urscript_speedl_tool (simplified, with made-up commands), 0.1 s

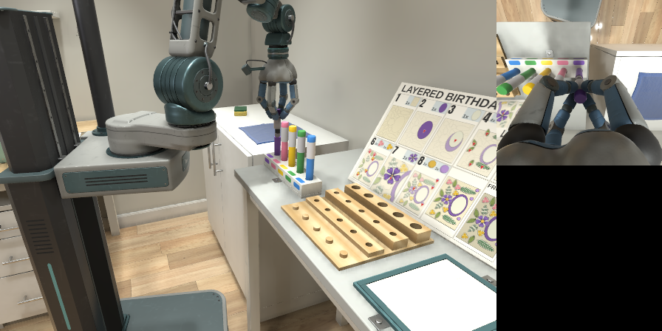R 82 234 972, 0 100 0, 42 0 91, 15, tips 0 -16 156, 18 0 157, 0 17 157, -16 0 156. Base. Camera 406, -1 38 92, 100 3 0

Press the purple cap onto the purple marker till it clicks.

speedl(in_tool([-0.001, 0.006, 0.066, 0.00, 0.00, 0.00]), a=5)
rq_move(255)
set_thumb([0.000, 0.000, 0.000])
set_index([0.000, 0.000, 0.000])
set_middle([0.000, 0.000, 0.000])
set_ring([0.000, 0.000, 0.000])
set_base([0.000, 0.000, 0.00])
